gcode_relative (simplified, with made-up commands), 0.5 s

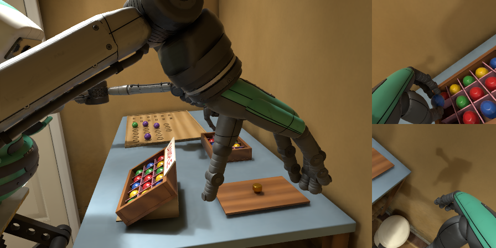R 519 -377 216, 0 0 -100, 100 0 0, 96, tips 15 -12 123, 21 106 124, 4 106 125, -13 107 122, -28 104 102. L 719 305 76, 24 -2 -97, -97 8 -24, 21, tips 15 -29 124, 24 -65 125, 6 -65 125, -10 -42 57, -22 -41 52. Base. Camera 379 -637 377, 21 94 -28, 97 -23 -5

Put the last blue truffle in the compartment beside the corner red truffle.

T2 G91 G1 X-1.8 Y0.9 Z-13.7 A0.0 B0.0 C0.0 S6.4
